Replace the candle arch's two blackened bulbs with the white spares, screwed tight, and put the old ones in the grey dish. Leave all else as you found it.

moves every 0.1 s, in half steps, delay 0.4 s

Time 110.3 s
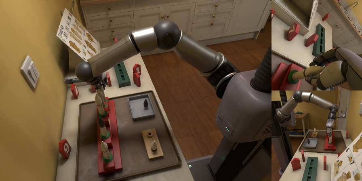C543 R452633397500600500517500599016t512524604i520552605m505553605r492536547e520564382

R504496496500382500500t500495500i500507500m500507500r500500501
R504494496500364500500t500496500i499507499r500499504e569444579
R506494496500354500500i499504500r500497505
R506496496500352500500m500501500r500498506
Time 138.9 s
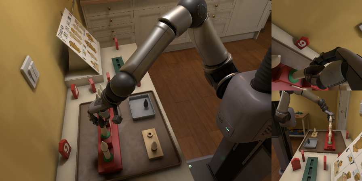C543 R463623344501600501400501509016t514525604i520554606m505553605r492534550e538548384

R496500504498356500500i498491497r500501499
R498500504498354500500
R500500502498358500500
R500500500496364500500e435574445
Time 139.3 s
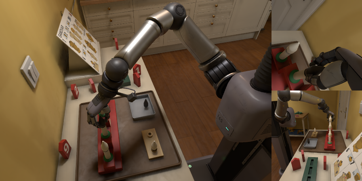C543 R463623343501600501422501437016t512525604i521552606m504553605r492535548e531560410

R500500500496384498500
R500500498496408498500
R502500498498440498500
R502500498500466500500
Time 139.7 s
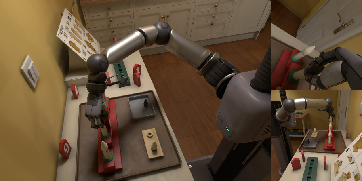C543 R462623344500600502486502401016t513525604i521553606m504553605r492536547e520578415

hold
Rt501510497i498492497m501496498
Rm501496499
R502500498500500500500i498492498
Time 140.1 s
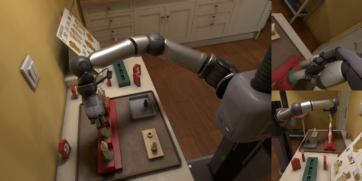C543 R462623343500600500532500405016t513525604i521553606m504553605r492536547e513585406

Rt500509498i499493498m500497499
R502500500500506500500t500504499i500497499m500499499
R502500500500512500500t500499500i500501500m500501500
R502500500500532500500t500498500i500502500m500502500
R502500502500554500500t500497500i500503500m500503500
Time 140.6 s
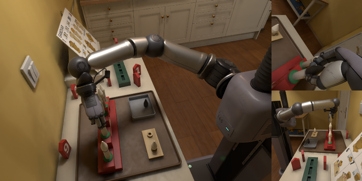C543 R462623343500600500536500407016t513524604i520553606m505553605r492536547e512585404

R502498502500586500500t500496500i500504500m500504500
R502496502500612500500t500496500i499507500m500506500r500499503e553458572
R504496500500632502500i499506499m500504500r500499504
R506496496498642502500i500502499r500499504
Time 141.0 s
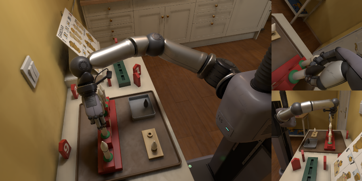C543 R462623344500600500528500404020t513522604i520555606m505555605r492536547e513585406

R508494494498644502500r500499505e570392493
R506494492496644502500i500499500r500499504e570376447
R504494494496644502500r500499504e571368401
R502494498496646502500r500500502
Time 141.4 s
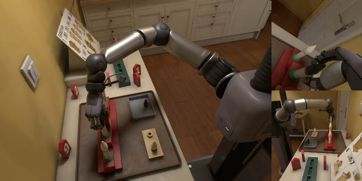C543 R462623344500600502471502404030t513519604i520562605m505560605r492535550e520579415

R500494500498650504500e561398337
R498494502498652504500
R498496500500652504500
R498496498500652504500
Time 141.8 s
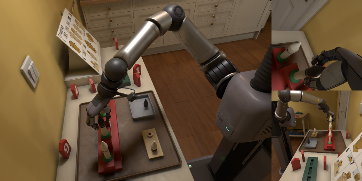C543 R463623343501600502414502450030t513518604i520561605m505560605r492534555e530562410

R500498496500650504500e489524358
R500498494500648504500
R502500494502640502500
R502500496502630500500
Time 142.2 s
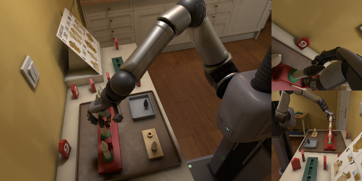C543 R463622344501600500403501526030t513518604i520561605m505560605r492534555e538548386

R504500496502606500500e452566444
R504500498500582500500
R504498500500554500500
hold
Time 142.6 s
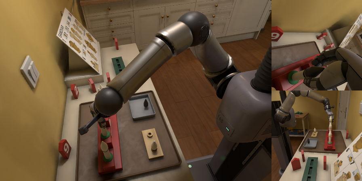C543 R462622344500600500450500586030t513518604i520561605m505560605r492534555e535553366

hold
hold
hold
hold
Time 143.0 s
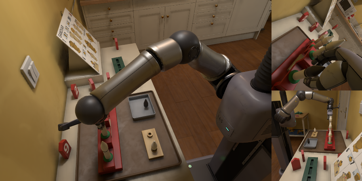C543 R462622343500600500491500600030t513518604i520561605m505560605r492534555e529562358

Rt500505500i500496500m500495500
R504498500
R504498500500498500500t500505500i500496500m500495500
R504498500500496500500t500504500i500496500m500495500
R502500500500490500500t500504500i500496500m500495500
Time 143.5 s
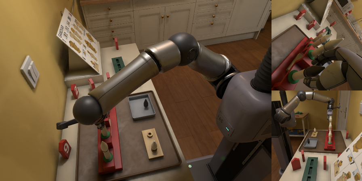C543 R462622343500600500494500600030t513518604i520561605m505560605r492534555e528563358

R502502500500482500500t500499500i500496500m500495500
R502502500500464500500t500502499i499500500m500499499
R502504498500446500500t500508498i500498499m500497498r500500499
R502502498500418500500t501514497i499496499m500496498r500500497
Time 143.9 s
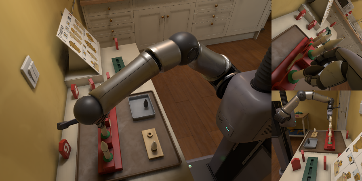C543 R463622343500600500493500600019t513523605i520555605m505554605r492534555e528563358

R502500498500396500500t501516496i500494498m500494498e543440558
R502500500500374500500t501514496
R502500500500362500500i499493498r500500498e537446606
R502500500500354500500r500500498
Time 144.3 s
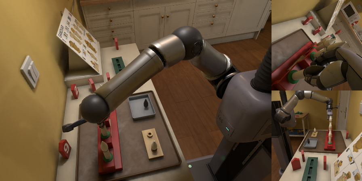C543 R463623344500600500474500597017t513524604i520554605m505553605r492534555e530560359

R504500500500352500500i499494499r500500498
R504500500500350500500e493506660
R504500498498350500500t499514496r500500498
R502500498498352500500
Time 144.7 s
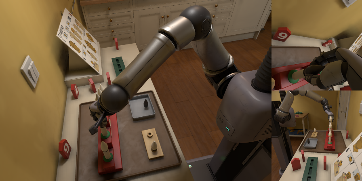C543 R463623344500600500421500562016t514525604i520554605m505552605r492534552e537551369

R502502498498356500500
R500500500498358502500t501512496i499492497m499492497r500501498
R498502502498358502500
R496502502498356500500
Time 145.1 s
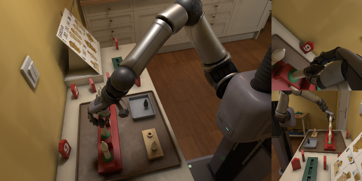C543 R463623344501600501401501488016t513526604i520555606m505554605r492534550e537549392

R496500504498354500500t503514496i499495499r500501499
R498500502498358498500
R500500500496364498500
R502500498496384498500e445554431
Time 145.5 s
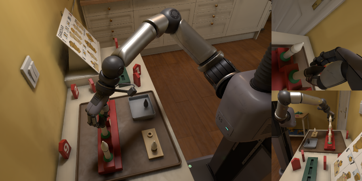C543 R463623343500600501436501423016t511525604i520553605m505553605r492535547e528566414

R504500496496408498500t500513496i499492498
R504500498498440498500
R504500498500466500500
hold
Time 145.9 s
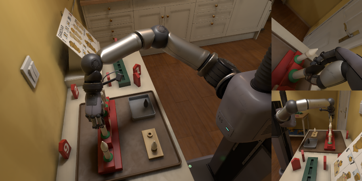C543 R462623344499600501504501400016t514526604i520555605m504553605r492536547e518580413

R504500498500494500500t500512496i499494498m501495498
Rt500513496i499493498m501494498
hold
Rt500512496i499494498m500495498
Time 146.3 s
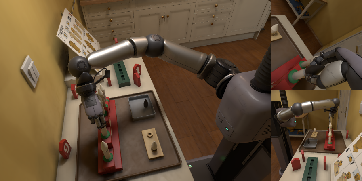C543 R462623344500600500536500407016t513525604i520554605m504553605r492536547e513585404

R504500498500506500500t500505499i499498499m500498499
R504500500500514500500t500499500i500501500m499500500
R502500500500532500500t501498500i500502500m500502500
R502500502502554500500t501497500i500503500m500503500
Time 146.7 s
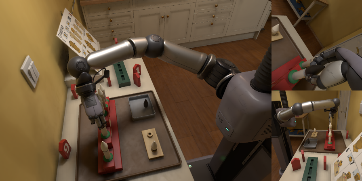C543 R462623343500600500538500407016t513525604i520554605m506553605r492536547e512585404

R502500502502586500500t501496500i500504500m500504500
R504496502500614502500t500496500i500505500m500506500r500499503e553458574
R506494500498634502500r500499504
R506494496498642502500r500499504
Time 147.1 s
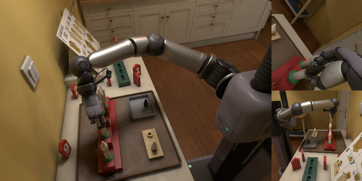C543 R462623344500600500529500404020t512523604i520555605m505555605r492536547e513585405

R506494494496644502500t500499500m500501500r500499505
R506494492496644502500r500499505e568374449
R504494494496644502500
R502494498496646502500
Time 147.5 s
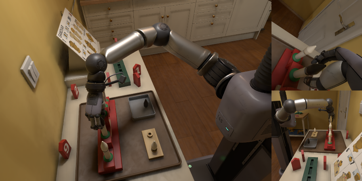C543 R462623344500600502472502404029t513519604i520560605m505560605r492535550e520579415

R500496500498648502500
R498496502498652504500e550430328
R498496500500652504500
R498496498500652504500
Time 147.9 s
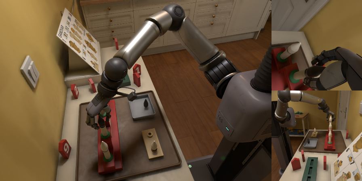C543 R463623343501600502414502449030t513518604i520561605m505561605r492534555e530562411

R500498496500650504500e489524358
R500498496500650502500
R502498494500640502500
R502498496500630502500
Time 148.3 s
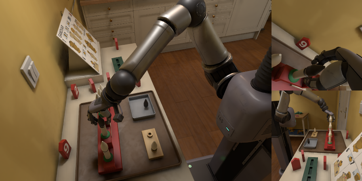C543 R463622344501600500403501525030t513518604i520561605m505561605r492534555e538548386

R504500496502606500500
R504500498502582500500e458556464
R504500498502554500500
R502498500500530500500
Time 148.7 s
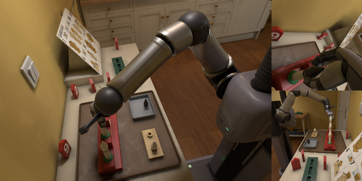C543 R462622344500600499449501586030t513518604i520561605m505561605r492534555e535553366

hold
hold
R502498500
hold
